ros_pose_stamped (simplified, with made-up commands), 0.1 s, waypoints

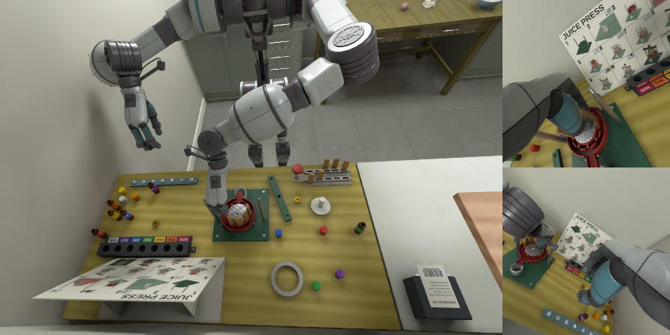R 539 -351 359, 3 0 -100, 100 0 3, 41, tips 21 27 153, 34 89 154, 9 88 155. L 710 -150 160, 3 1 -100, -100 -5 -3, 6, tips 22 -39 153, 24 -75 155, 9 -56 78. Base. Camera 1045 54 899, -55 -12 -82, -2 99 -13
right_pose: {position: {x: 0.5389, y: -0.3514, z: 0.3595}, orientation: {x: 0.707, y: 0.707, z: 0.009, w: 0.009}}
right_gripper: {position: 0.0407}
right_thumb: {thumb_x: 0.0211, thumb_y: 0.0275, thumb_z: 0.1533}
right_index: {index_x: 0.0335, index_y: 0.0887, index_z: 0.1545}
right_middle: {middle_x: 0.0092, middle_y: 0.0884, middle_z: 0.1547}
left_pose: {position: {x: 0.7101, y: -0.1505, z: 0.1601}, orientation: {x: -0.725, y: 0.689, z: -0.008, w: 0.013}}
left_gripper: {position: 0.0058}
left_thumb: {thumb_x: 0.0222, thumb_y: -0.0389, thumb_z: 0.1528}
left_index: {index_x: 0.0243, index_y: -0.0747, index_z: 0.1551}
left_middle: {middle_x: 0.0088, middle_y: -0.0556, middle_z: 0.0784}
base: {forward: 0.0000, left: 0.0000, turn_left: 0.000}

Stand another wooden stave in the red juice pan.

right_pose: {position: {x: 0.5385, y: -0.3517, z: 0.3597}, orientation: {x: 0.707, y: 0.707, z: 0.008, w: 0.007}}
right_gripper: {position: 0.0406}
right_thumb: {thumb_x: 0.0209, thumb_y: 0.0277, thumb_z: 0.1533}
right_index: {index_x: 0.0334, index_y: 0.0885, index_z: 0.1548}
right_middle: {middle_x: 0.0091, middle_y: 0.0886, middle_z: 0.1548}
left_pose: {position: {x: 0.7100, y: -0.1505, z: 0.1545}, orientation: {x: -0.724, y: 0.690, z: -0.007, w: 0.011}}
left_gripper: {position: 0.0000}
left_thumb: {thumb_x: 0.0243, thumb_y: -0.0519, thumb_z: 0.1490}
left_index: {index_x: 0.0258, index_y: -0.0624, index_z: 0.1505}
left_middle: {middle_x: 0.0088, middle_y: -0.0551, middle_z: 0.0790}
base: {forward: 0.0001, left: 0.0005, turn_left: 0.000}
